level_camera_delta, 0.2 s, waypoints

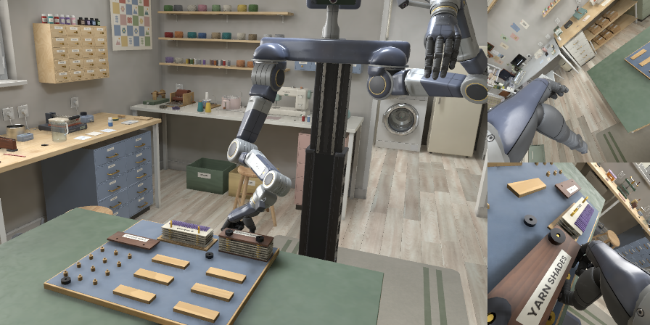R 1 636 1229, 0 100 1, -96 0 27, 14, tips 18 26 106, 17 67 107, 6 43 75, -10 40 66, -21 39 60. L 462 70 1058, 0 100 0, 36 0 93, 96, tips 15 12 123, 21 -106 124, 4 -106 125, -13 -107 122, -28 -104 102. Base. Camera 1482, 1 29 96, 100 -3 0

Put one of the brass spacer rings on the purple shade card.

R500509500500500500501t500500500i500500500m500500500r500500500l500499499 L500500500500500500500
